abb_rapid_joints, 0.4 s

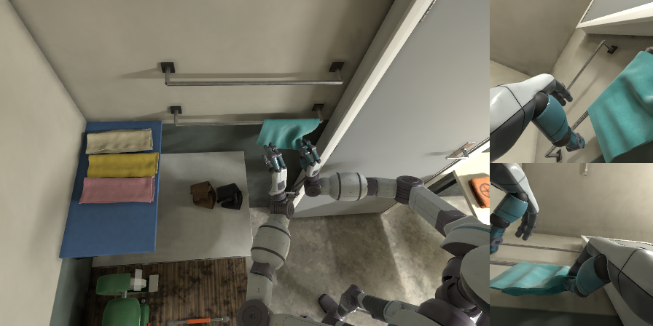R joints 52 37 -61 89 -110 -84 126, 759 -193 1139, 87 -16 47, -46 7 88, 0, tips 20 44 154, 27 62 154, 6 59 154. L joints 72 33 -80 97 -83 -65 124, 811 -11 1191, 96 -25 11, 11 -2 -99, 87, tips 21 -4 154, 30 -112 155, 5 -111 155. Torso joints 525. Base. Camera 474 547 2227, 31 -38 -87, -68 -73 8
T_ROB_R: MoveAbsJ [52.4,36.8,-61.5,89.4,-109.8,-84.1,125.9], vmax, fine, tool0;
T_ROB_R: g_MoveTo 0.0;
T_ROB_R: Set_thumb [20.5,44.4,153.6];
T_ROB_R: Set_index [27.2,61.7,154.4];
T_ROB_R: Set_middle [6.1,59.4,154.2];
T_ROB_L: MoveAbsJ [72.2,32.7,-79.5,97.3,-82.6,-65.0,124.3], vmax, fine, tool0;
T_ROB_L: g_MoveTo 87.0;
T_ROB_L: Set_thumb [21.3,-4.1,153.6];
T_ROB_L: Set_index [30.1,-111.7,154.6];
T_ROB_L: Set_middle [5.5,-111.3,154.5];
Set_torso [525.2];
Set_base [0.0,0.0,0.0];

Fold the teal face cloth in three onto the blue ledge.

T_ROB_R: MoveAbsJ [52.4,37.1,-61.5,90.0,-109.9,-84.0,125.9], vmax, fine, tool0;
T_ROB_R: g_MoveTo 0.1;
T_ROB_R: Set_thumb [24.3,73.5,142.7];
T_ROB_R: Set_index [28.8,42.5,146.5];
T_ROB_R: Set_middle [6.8,51.2,150.0];
T_ROB_L: MoveAbsJ [71.5,27.9,-80.8,87.0,-93.3,-72.6,132.8], vmax, fine, tool0;
T_ROB_L: Set_thumb [21.3,-4.1,153.7];
T_ROB_L: Set_index [30.1,-111.5,154.6];
T_ROB_L: Set_middle [5.5,-111.4,154.6];
Set_base [0.2,-0.1,0.0];
